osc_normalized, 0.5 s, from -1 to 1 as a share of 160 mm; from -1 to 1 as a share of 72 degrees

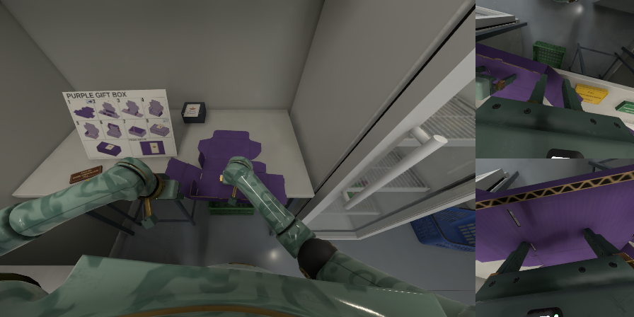R 451 34 878, 37 3 -93, -9 100 0, 109. L 318 234 974, 26 -9 -96, -5 99 -11, 30. Base. Head 5 52. Camera 110 6 1466, 62 6 -78, 9 -100 0

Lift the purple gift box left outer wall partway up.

[-0.005, 0.050, 0.000, 0.000, 0.000, 0.000, -1.00, -0.007, 0.004, 0.002, 0.000, 0.000, 0.000, 0.45, 0.000, 0.000, 0.000, 0.000, 0.000]
